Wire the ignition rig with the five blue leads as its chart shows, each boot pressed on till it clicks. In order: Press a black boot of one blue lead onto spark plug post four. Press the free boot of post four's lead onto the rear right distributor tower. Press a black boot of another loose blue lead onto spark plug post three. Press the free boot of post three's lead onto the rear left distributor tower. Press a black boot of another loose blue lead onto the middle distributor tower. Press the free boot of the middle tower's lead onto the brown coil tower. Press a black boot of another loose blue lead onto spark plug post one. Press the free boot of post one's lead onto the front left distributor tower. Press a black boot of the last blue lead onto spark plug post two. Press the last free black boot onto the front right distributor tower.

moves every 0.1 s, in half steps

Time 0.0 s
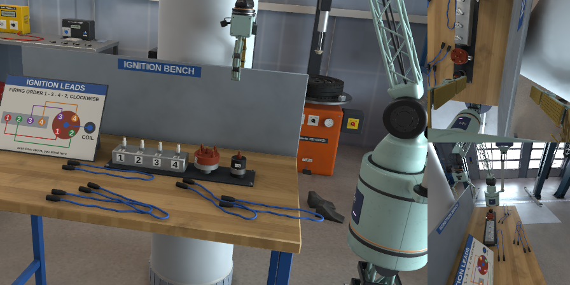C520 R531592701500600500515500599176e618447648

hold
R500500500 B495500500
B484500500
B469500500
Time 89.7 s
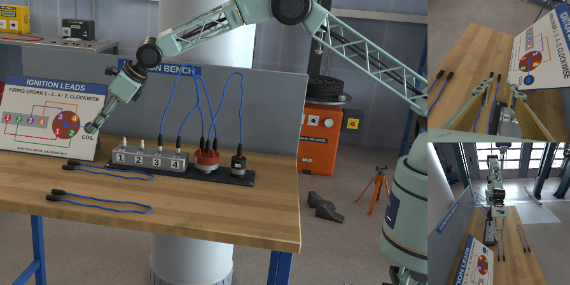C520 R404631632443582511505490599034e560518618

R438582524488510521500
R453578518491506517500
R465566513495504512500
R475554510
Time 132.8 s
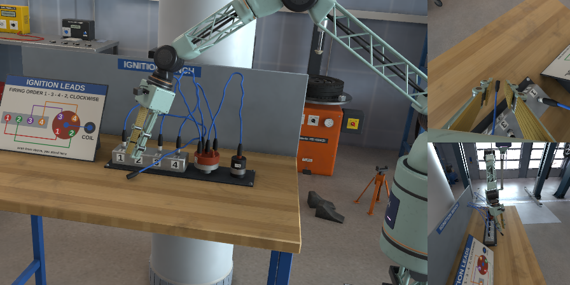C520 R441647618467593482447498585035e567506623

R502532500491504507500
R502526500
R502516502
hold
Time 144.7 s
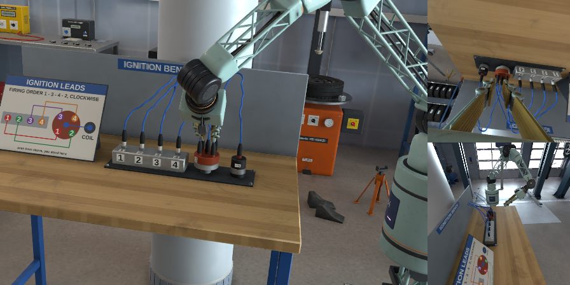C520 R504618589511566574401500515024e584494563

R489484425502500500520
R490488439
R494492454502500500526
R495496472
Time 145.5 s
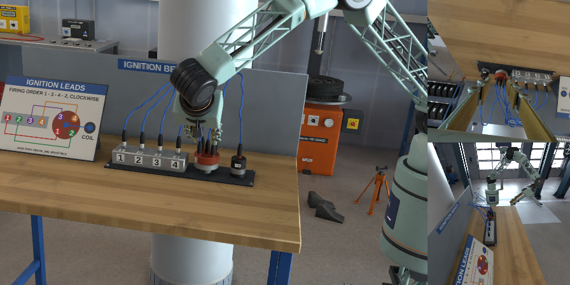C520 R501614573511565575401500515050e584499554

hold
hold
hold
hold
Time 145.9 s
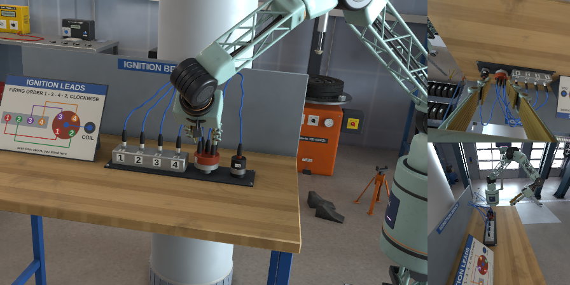C520 R501614574511565575401499515050e584499554

hold
hold
hold
hold
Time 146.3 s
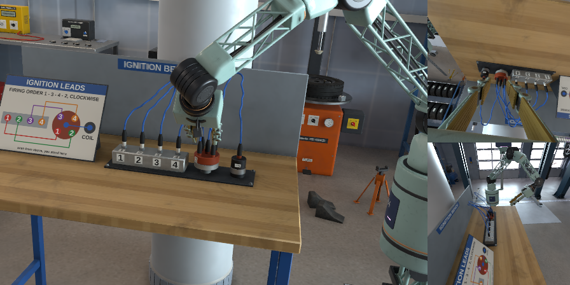C520 R501614574511565575401499515050e584499554

done
